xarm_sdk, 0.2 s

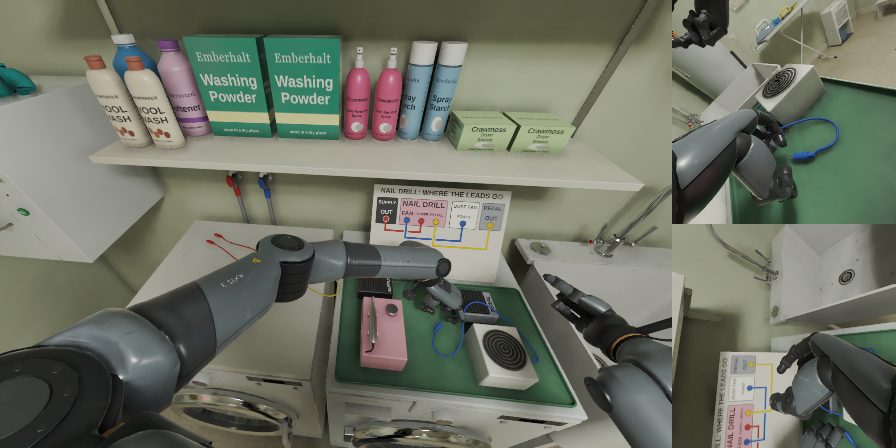R 583 -316 251, 75 66 -5, 46 -58 -67, 17, tips 17 24 124, 26 70 125, 6 44 75, -13 40 67. L 566 -137 39, -1 -3 -100, 3 100 -3, 14, tips 17 -25 107, 26 -68 109, 6 -44 75, -13 -40 67. Base. Camera 130 26 704, 71 23 -66, 31 -95 0
right.set_servo_cartesian([583.3, -316.5, 251.4, -94.0, -47.4, -45.8])
right.set_gripper_position(147)
right.move_thumb(16.9, 23.7, 123.6)
right.move_index(25.6, 69.6, 124.7)
right.move_middle(5.6, 43.9, 74.8)
right.move_ring(-13.1, 40.5, 66.7)
left.set_servo_cartesian([565.9, -137.4, 39.3, -178.3, -0.4, 178.4])
left.set_gripper_position(126)
left.move_thumb(17.3, -25.1, 107.5)
left.move_index(25.9, -67.7, 108.9)
left.move_middle(5.6, -43.9, 74.8)
left.move_ring(-13.1, -40.2, 66.7)
base.move(0.0, 0.0, 0.0)

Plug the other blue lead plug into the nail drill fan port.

right.set_servo_cartesian([583.2, -316.5, 251.5, -93.9, -47.4, -45.8])
right.move_thumb(17.0, 23.6, 123.6)
right.move_index(26.1, 69.6, 124.7)
right.move_middle(5.6, 43.9, 74.1)
right.move_ring(-13.1, 40.5, 66.0)
left.set_servo_cartesian([563.8, -141.7, 32.0, -177.2, 3.0, 174.0])
left.move_thumb(17.2, -25.0, 107.5)
left.move_index(25.8, -67.8, 108.8)
left.move_middle(5.6, -43.1, 74.9)
left.move_ring(-13.1, -39.9, 67.0)
